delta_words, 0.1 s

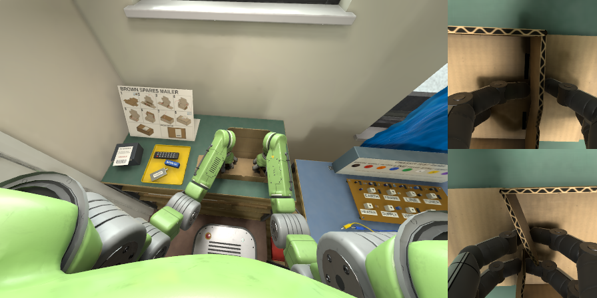R 203 739 346, 0 100 1, -100 0 10, 0, tips 18 0 144, 18 15 141, -18 7 138, -18 -7 138. L 1 750 371, 0 100 1, -100 0 9, 13, tips 19 28 143, 18 0 131, -18 -44 143, -18 72 146. Base. Head 6 57. Camera 765, 0 84 54, 100 0 0

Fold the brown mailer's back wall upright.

R left 1 down 4 away 1 tipaway 0t500509495i500488494m500490495r500510495 L left 5 down 12 near 2 tipaway 0 open 19t500508498i500487500m500511499r500492503 B500500500 E500500
